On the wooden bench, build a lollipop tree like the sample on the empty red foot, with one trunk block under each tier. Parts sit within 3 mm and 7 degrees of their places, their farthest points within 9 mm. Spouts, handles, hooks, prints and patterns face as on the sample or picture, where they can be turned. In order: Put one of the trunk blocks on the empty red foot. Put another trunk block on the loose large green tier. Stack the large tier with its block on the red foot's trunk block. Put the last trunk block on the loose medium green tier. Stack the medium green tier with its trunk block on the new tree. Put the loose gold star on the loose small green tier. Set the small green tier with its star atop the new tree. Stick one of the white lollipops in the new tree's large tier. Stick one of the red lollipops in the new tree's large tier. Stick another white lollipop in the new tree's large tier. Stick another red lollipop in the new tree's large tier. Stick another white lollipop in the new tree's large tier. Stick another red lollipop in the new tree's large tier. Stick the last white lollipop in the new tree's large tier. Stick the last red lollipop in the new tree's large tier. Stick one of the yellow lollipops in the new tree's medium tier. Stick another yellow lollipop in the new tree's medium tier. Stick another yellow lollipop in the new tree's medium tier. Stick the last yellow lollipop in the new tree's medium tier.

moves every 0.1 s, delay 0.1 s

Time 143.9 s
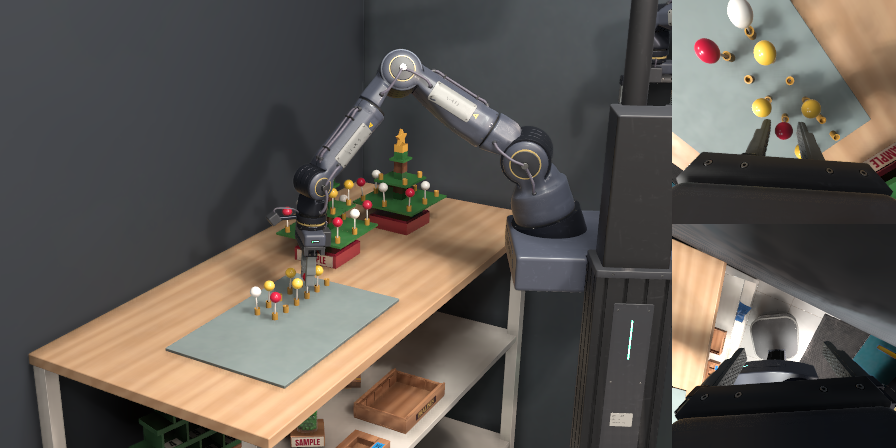C520 R691649850500600500600500492110e731575784 L483724765494600499479500598037e535612797

hold
L501499500500500500484
hold
hold
hold
hold
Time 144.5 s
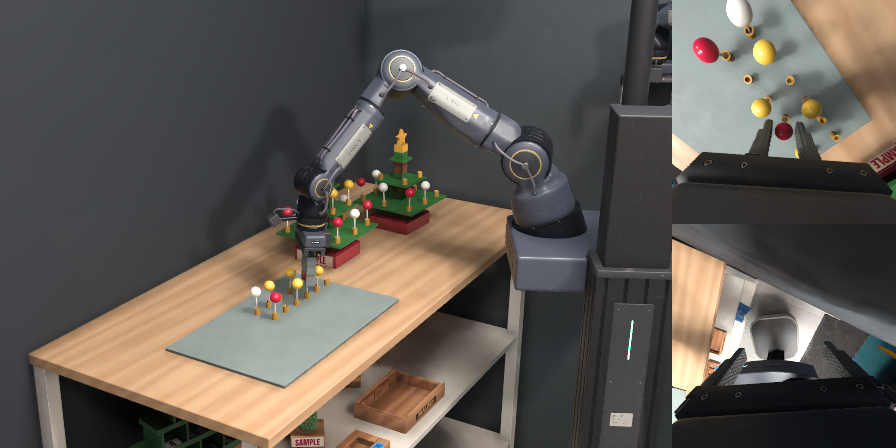C520 R692649850500600500600500491110e731575784 L483724765493600499479500598024e534612797

hold
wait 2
L500493500498500497496
L499486500497500494509
L499481501
L501477501
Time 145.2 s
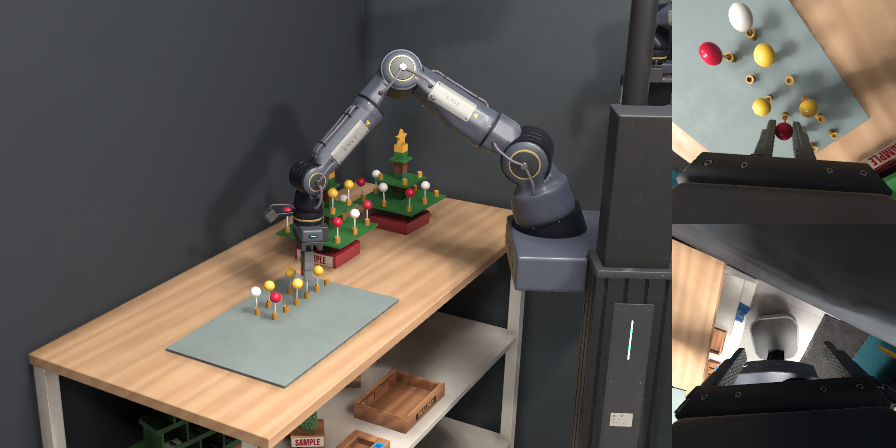C520 R692649850500600500600500491110e731575784 L482721765498600496479504598023e535612799

L506465505500500500500
L513457511e524471510
L523460522e531467513
L532471532e535466512
L537483538e536468509
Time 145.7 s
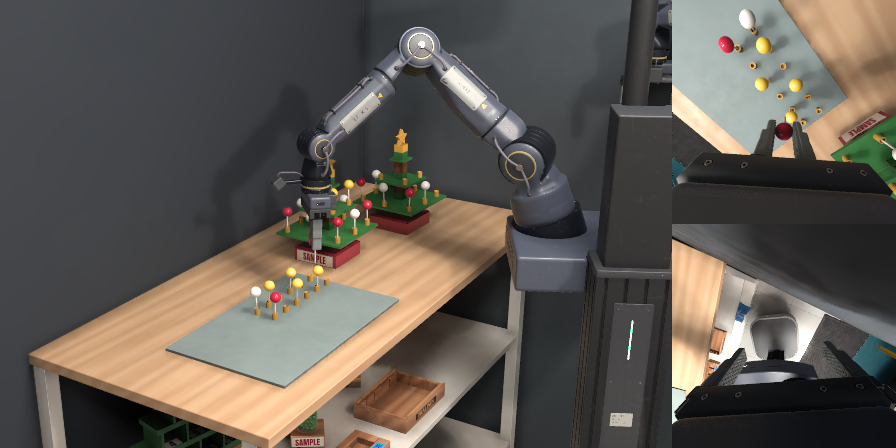C520 R692649850500600500600500491110e731575784 L489703772498600496479504598023e544601803

L539492540e534472506
L540496542
L541497543
L540497542
L540497543
